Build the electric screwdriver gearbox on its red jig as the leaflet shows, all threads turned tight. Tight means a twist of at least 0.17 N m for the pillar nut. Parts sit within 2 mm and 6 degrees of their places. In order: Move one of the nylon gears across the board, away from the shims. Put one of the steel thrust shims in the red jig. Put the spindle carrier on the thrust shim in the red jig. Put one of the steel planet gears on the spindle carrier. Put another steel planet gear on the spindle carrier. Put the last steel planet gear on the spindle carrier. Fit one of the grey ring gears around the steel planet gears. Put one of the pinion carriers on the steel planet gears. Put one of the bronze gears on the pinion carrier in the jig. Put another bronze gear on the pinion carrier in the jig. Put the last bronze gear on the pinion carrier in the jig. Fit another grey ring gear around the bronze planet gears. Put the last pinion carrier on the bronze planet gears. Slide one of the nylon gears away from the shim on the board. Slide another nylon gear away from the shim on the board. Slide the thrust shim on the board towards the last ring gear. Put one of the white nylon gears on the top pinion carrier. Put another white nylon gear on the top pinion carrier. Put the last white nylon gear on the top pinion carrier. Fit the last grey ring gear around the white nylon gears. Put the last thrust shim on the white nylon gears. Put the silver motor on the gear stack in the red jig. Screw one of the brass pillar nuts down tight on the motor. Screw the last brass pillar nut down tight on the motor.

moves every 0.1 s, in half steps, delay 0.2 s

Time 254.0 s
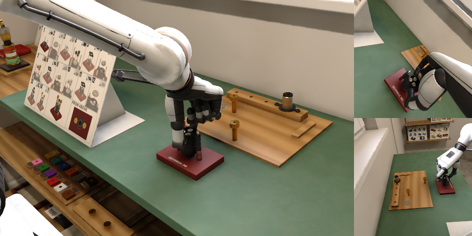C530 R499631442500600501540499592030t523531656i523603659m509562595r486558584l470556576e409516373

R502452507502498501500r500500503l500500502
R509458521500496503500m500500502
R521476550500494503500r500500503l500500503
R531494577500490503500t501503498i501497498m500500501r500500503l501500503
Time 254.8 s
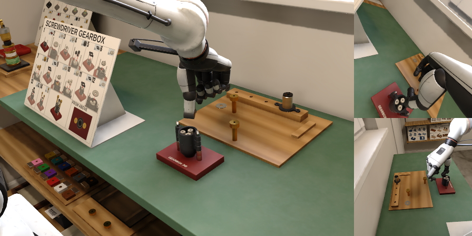C530 R506621460497600501532500595025t524534655i524599656m509562605r486557594l470556584e418517378

R535518598504488501500t500501500i500499500
R536518593504488501500t500505499i500497499m500500498r500501498l500500499
R536520593504488501500t500501500i500499500m499500500r499500500l500499500
R538522594504488501500t500502499i500497499m500500499r500500499l500500499
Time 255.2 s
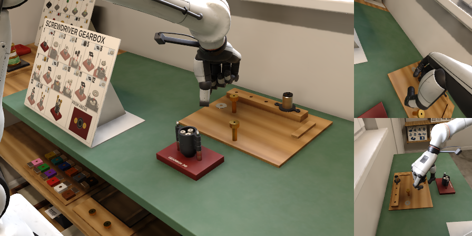C530 R515626481494600500522501597021t524536655i524595657m509562605r486557594l470556585e435523391

R536526590504490501500t500500501i500501500m500500501r500500501l500500501
R530528581506490499500
R522532558506492499500
R512534534504496501500
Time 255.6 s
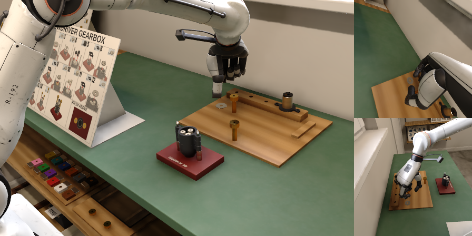C530 R522630499493600500515501599018t524539654i524594656m509562604r486557593l470555584e449535405

R507522515
hold
hold
hold
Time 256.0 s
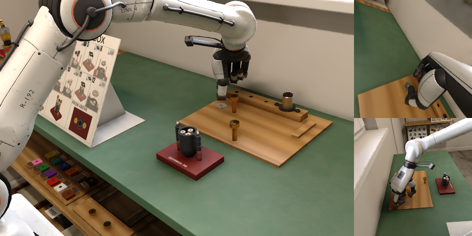C530 R525637508492600501510500599019t524538655i524595656m509562605r486557594l470555585e455543412

R501518498
R501536498500498500500
R500542497
R500534497
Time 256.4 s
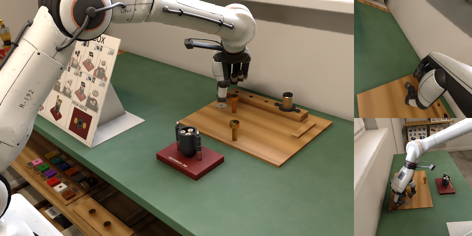C530 R525638508492600502511499599019t524538655i524595656m509562605r486557594l470555585e455543412

R500524497501500498500
R498520499
R498510499
hold
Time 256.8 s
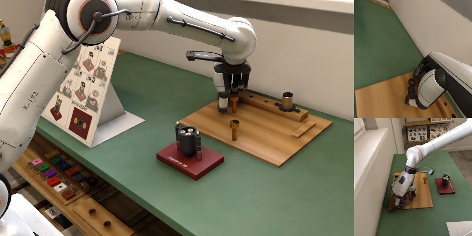C530 R526646508492600502510499600019t524538655i524595656m509562605r486557594l470555585e457546413

hold
R498504499
R498506499t501500500
hold
Ri500500501
hold
Rt500500501i499500501
R497504498
R497500498i499501501
R497496498
R495496496i499501501
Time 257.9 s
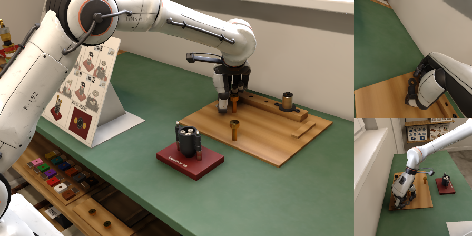C530 R526647508492600502510499600018t524539654i524594656m509562605r486557594l470555585e457546413

R495496496
R497500498
R497504498
R498506496
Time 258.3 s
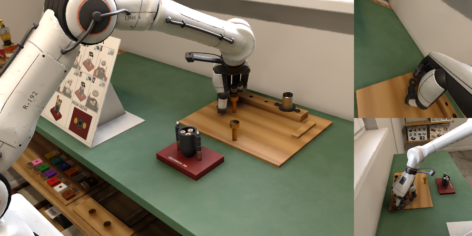C530 R525646508492600502510499600018t524539655i524595657m509562605r486557594l470555585e457546413

R500506497
Ri500499500
hold
Rt500503500i500497500
Rt500505500i500495500
hold
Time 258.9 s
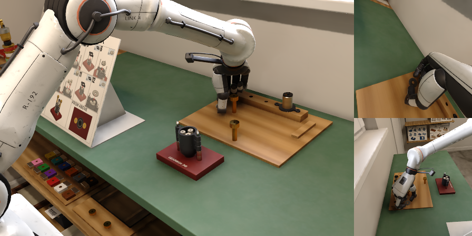C530 R525647508492600502510499600018t524539655i524595656m509562605r486557594l470555585e457546413

Ri500496500
Ri500496500
Rt500501500i500496500
Rt500498500i500499500r500500499l500500499
Rt500501499i500497499m500500497r500500496l501501497
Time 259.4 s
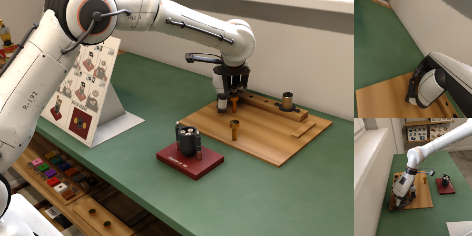C530 R525647508492600502510499600011t524543654i525590656m509561605r486557594l470555585e457546413

R498506496t500502499m500500495l501501496
Rt501504499i501495499r500500496l501501496
Rm500500495r500500496l501501496
R498502496m500500496r500500496
R498500496m500500496r500501496l500501497
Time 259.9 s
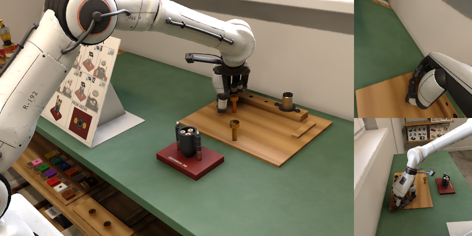C530 R525647508492600502510499599011t524543654i525589656m509562600r486557589l470557580e457546413

R497498498t500504499m500500496r500501496l500500497
R498494499m500500496r499501496l500501497
R498488499m500500496r499501496l500501497
R501478498m500501496l500501497
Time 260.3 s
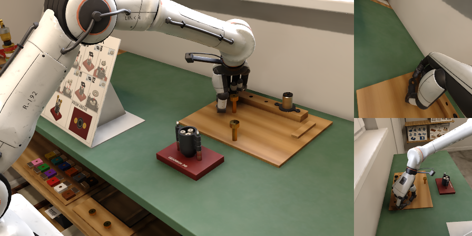C530 R525647508492600502510499600012t525542654i525589656m509562595r486558585l470558577e457546413

R500468497r500502498l500501498
R500464497
R500474500m500502499r500502499
hold
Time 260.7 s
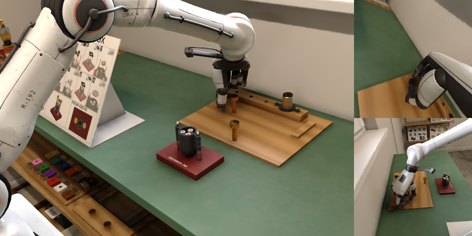C530 R525642508492600502510499600012t524542654i525589657m509563590r486559580l469559573e456544412

hold
hold
R491480481
R484464461
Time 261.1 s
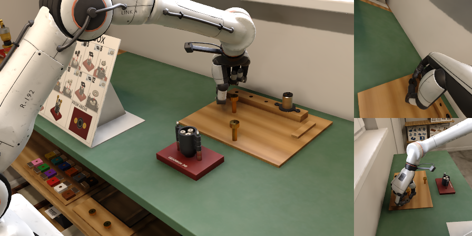C530 R525640508492600502510499600013t524542654i525589657m509564589r486561580l469559573e455544412

R475454435500502500500
R466460414
R463466404500502500500
R459470401499502502500
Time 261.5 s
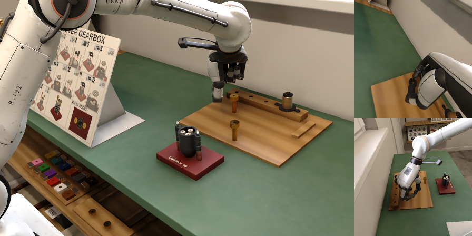C530 R521633498493600502511499599013t524542654i525589657m509564589r486561580l469560573e451537406

R460472402498502503500
R460474402498502503500
R460474402498502503500
R459474401496502502500
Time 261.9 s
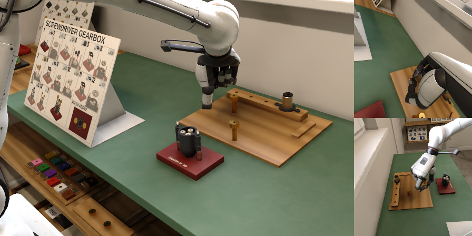C530 R513628479493600503513498599013t524542654i525589657m509564589r486561580l469560573e438525393

R460476402496502502500
R462480403
R466490411498502503500
R470502426
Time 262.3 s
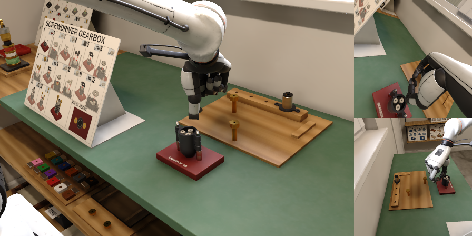C530 R504622456493600504515497599013t524542654i525589657m509564589r486561580l469560573e425518381

R481518454
R493528480496500502500
R499524494
hold
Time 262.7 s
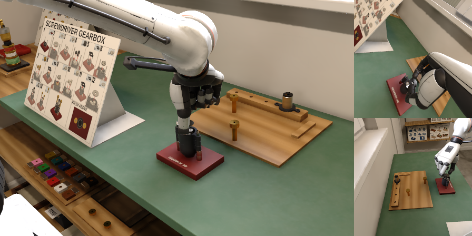C530 R498623443493600504516497599013t524542654i525589657m509564589r486561580l469560573e415516375

hold
hold
hold
R499502502
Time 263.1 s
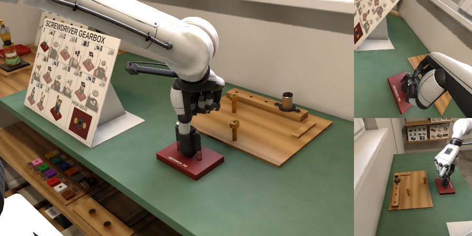C530 R498626442492600502516499599013t524542654i525589657m509564589r486561580l469560573e417517376

R499506502
R500510500
hold
hold
hold
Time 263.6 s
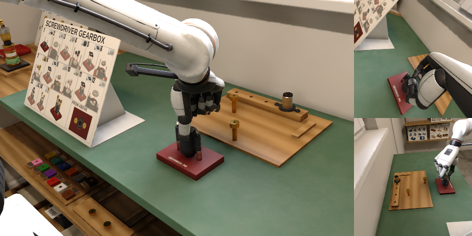C530 R498627443492600502516499599013t524542654i525589657m509564589r486561580l469560573e418517376

R498500499
hold
hold
R498502499
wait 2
Rt500502499i500498499
Rt500500499i500499500
Rt500499500i500501500
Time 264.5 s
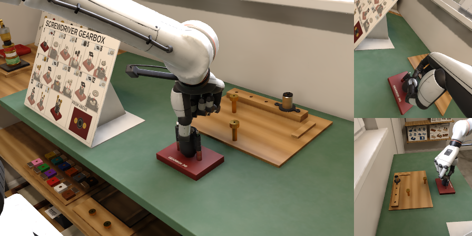C530 R498628443492600503516499599013t524542654i525588656m509564589r486561580l469559573e418517376

Rt500498500i500502500
Rt500497500i500503500
Ri500504500
Rt500497501
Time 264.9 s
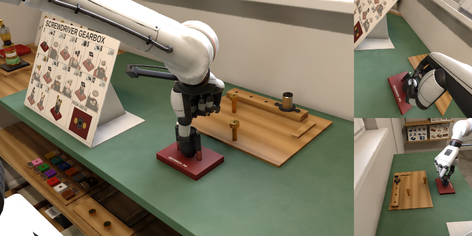C530 R498628443492600502516499599014t524541654i525589656m509564589r486561580l469560573e418517376

Ri499503501
R500490500t500498501
R500476500t500498501
R500460500t500500501m500499504r500499502l500499502
R500448497t500502500m500499508r500498506l501497507
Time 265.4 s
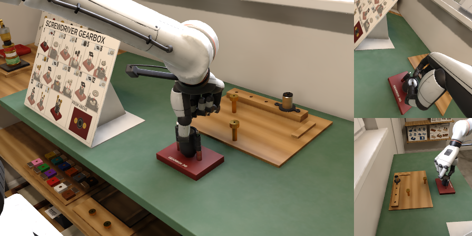C530 R498628443492600502516499599018t524539654i525593656m509564589r486561580l469560573e417517376

R500446497m500499508r500498505l500498504
R500454500m500500508r500498509l501497505
R500470500m500499507l501498504
Rm500499506r500499506
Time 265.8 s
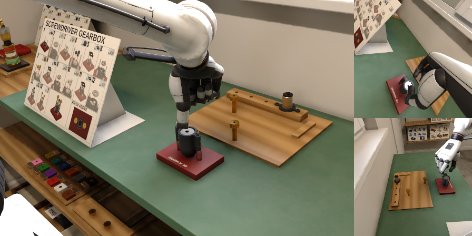C530 R498618442493600503516499599018t524539655i524594657m509563596r486559585l469557578e413516374

R498496499m500499504r500500503l501500503
hold
Rl500500502
Rt500499502i500502503m500500502
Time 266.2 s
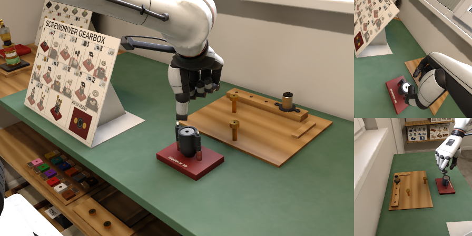C530 R498614443492600502516499599017t524540655i524594657m509562605r486557593l470555583e412516374

Rt500491511i498513514m499499514
Rt499474521i502532521m497518547
Rt501457519i507545516m498558566
Rt500460509i507534505m501576553
Rt498472499i507514500m503559522
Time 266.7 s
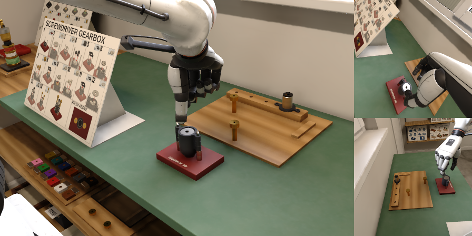C530 R498614443492600502516499599037t524528668i523611673m508562626r486557593l470555584e412516374

Ri504507498m502530501
Rt498495498m501516499
hold
hold
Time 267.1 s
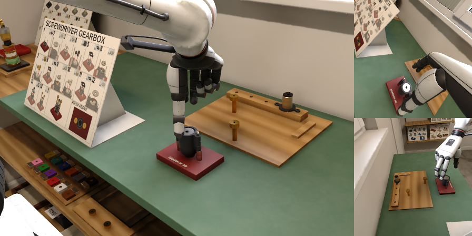C530 R498614443492600502516499599135t523486676i532645678m509640678r486557593l470555584e412516374

Rm500501500
R503498500t499508502i501502500m500498500
R514488508t500514502i501496499m500492500
R530480520500500497500t500517501i501491499m500488500
R554482534t500512500i500490499m500488500
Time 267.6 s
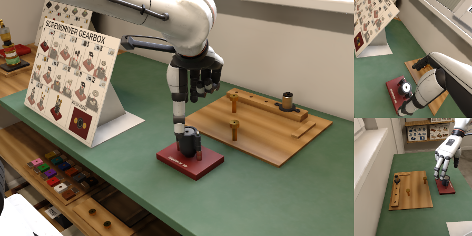C530 R498614443492600502516499599136t522486675i533644679m509649678r486557593l470555584e412516374

R573492546t499510500i500489500m500488500
R584502551500500497500t499512500i500487500m500488500
R586508552t500514500i500487500m500488500
R584508554t500511500i500488500m500488500
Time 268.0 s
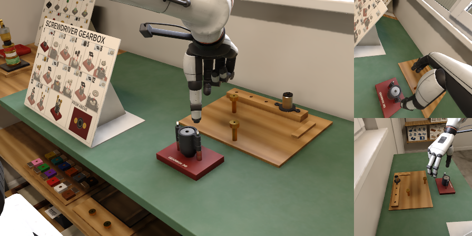C530 R507610448493600502516499599110t522503677i534633678m509636678r486557593l470555584e422518378

R586510552502500494500t500509500i500487500m500488500
R586510552t500509500i500488500m500488500
R583510553t500508500i500488500m500488500
R584508554502500494500t500509500i500488500m500488500
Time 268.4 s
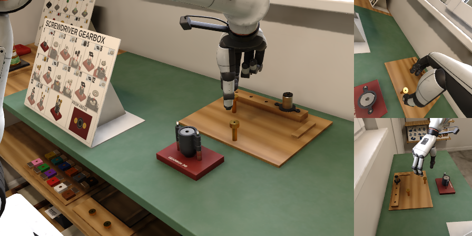C530 R526612460494600501516500599079t521518677i534617678m509620678r486557593l470555584e440524387

R584510551t500509500i500490500m500488500
R584510551502502494500t500509500i500495500m500495500
R584512551502502494500t500503500i500498500m500495500
R573512546t500499500m500499500
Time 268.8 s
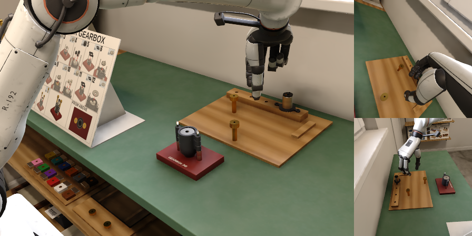C530 R547614473496600500515501599048t521531677i534599678m509602678r486557593l470555584e457537396

R561514539504500495500t501503499i500497500m500496499r500500499l501501499
R554516534t500502500i500499500m500498500r500500501l501501501
R541524525502500494500t500504500i500499500m500498500r499500500l500501500
R527528517t500501500i500501500m500500501r500500501l500500501
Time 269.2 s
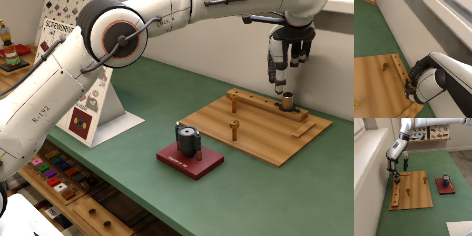C530 R561617482497600500515500599043t521534677i534597678m509598678r486557593l470555584e472555404

R513514509i500501500
Rt500499500
R501496498m500500499
hold
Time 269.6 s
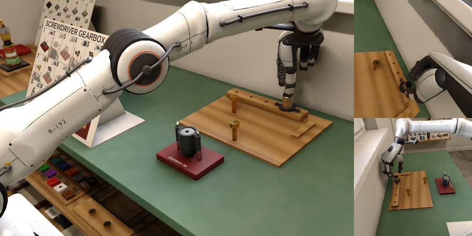C530 R570623487499600500515500599038t521537676i534596678m509597678r486557594l470556584e478568408

hold
R498512499500502500500
R498528499
R498534499
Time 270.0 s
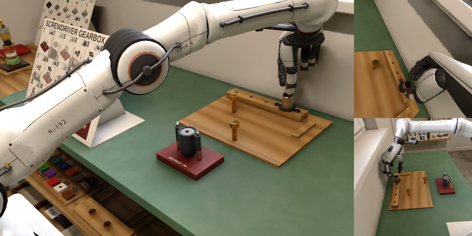C530 R570622487500600501515499599038t521537677i534596678m509596677r486557594l470556585e478568407

R500530500
R498522499
R498516499
R498508499
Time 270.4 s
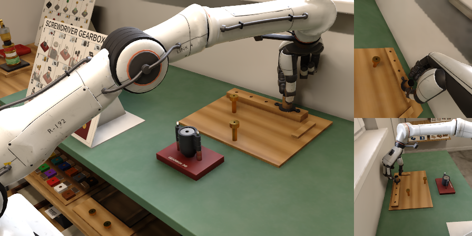C530 R570629487500600501516499599038t521537677i534596678m509596677r486557594l470556585e477567407

hold
R498498499
Rt500503500i500497500m500498500
Rt500505500i500495500m500496500
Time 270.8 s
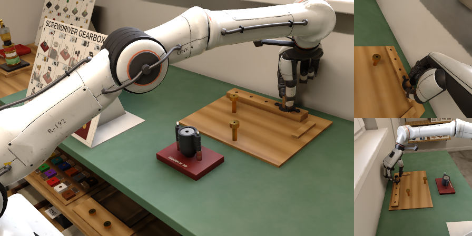C530 R570632487500600501516499599038t521537677i534596678m509597677r486557594l470556585e477567407

Ri500495500
Rt500504500i500495500m500496500
Rt500504500i500495500m500496500
Rt500504500i500495500m500496500
Rt500504500i500495500m500496500
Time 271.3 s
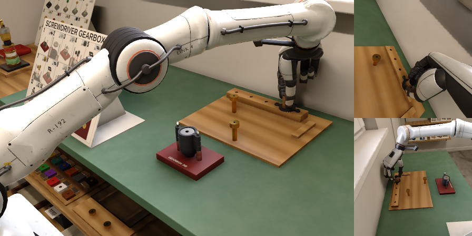C530 R570632487500600501516499599028t521542677i534591678m509592677r486557594l470556585e477567407

Rt500499500i500499500m500496501
Rm500496501
Rt500502499i500497499m500500499
Rt501510498i499494499m500498498r500500498l500500498
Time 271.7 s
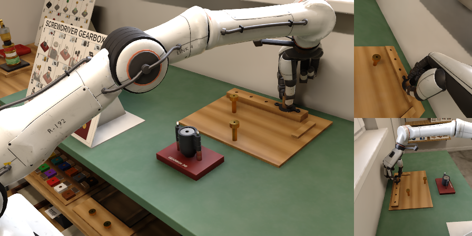C530 R570632487500600501516499599022t521544677i534587679m509587678r486557594l470556585e477567407

Rt501515496i499491498m500495497r500500496l501500496
Rr500500496l501501496
R498490499r500500496l501501496
R498482499t501513497i498492497r500500496l501501496
R498478499m499494498r500500496
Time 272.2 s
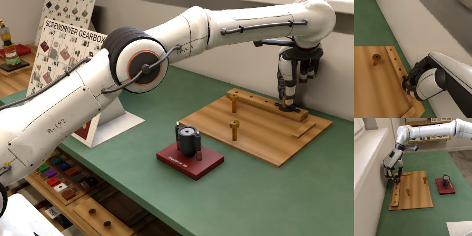C530 R570632487500600501516499599019t521545676i534586679m509586677r486557591l470556582e477567407

R497478498t501514496r499501496l500501497
R497474498t502515496i498491497r499501496l500501497
R498472499t502517495i498490497m500493497r500501496l500501497
R498480499t502518495r500501496l500501497
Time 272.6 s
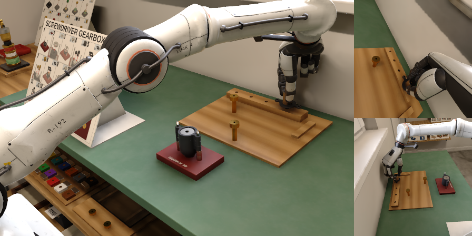C530 R570628487500600501516499599019t521546676i534585678m509586677r486557586l470557577e477567407

hold
Rr499502498l500501498
Rl500501499
hold
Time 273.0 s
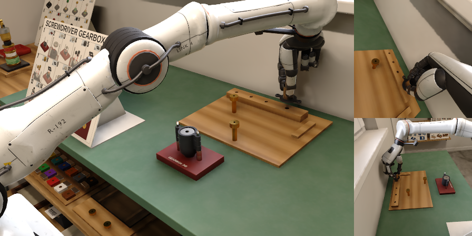C530 R570625487500600501516499599018t521546676i534585678m509586677r486558581l469559573e477567407

Ri498489496r500502499
hold
R496496499
hold
hold
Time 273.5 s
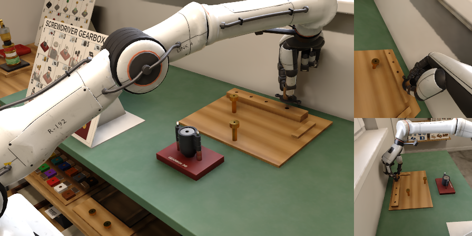C530 R570625487500600501516499599018t521546676i534585678m509586677r486561579l469560572e477567407

hold
R484482488
R465466477
R448458467
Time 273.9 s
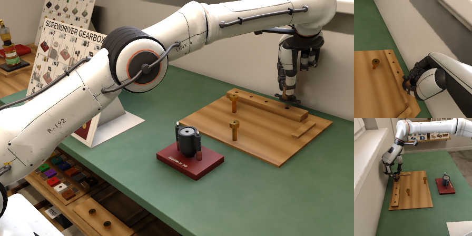C530 R570624487500600501516499599018t521546676i534585678m509586677r486561579l469560572e477567407

R438468460
R429476455500500500500t503519495
R419478448
R411478445
